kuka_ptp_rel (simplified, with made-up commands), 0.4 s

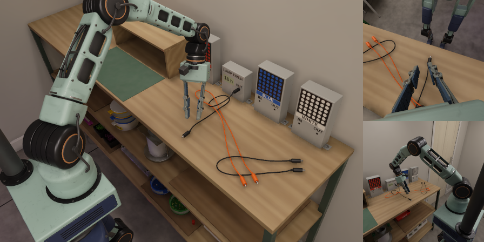R joints -27 50 -23 82 7 73 149, 501 53 90, -34 -24 -91, -58 81 0, 30. Torso joints 413. Base. Camera -42 -630 876, 42 59 -69, 76 -64 -8

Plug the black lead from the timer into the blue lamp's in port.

PTP_REL {A1 1.29, A2 -0.94, A3 -1.77, A4 3.18, A5 6.52, A6 0.80, A7 9.60}
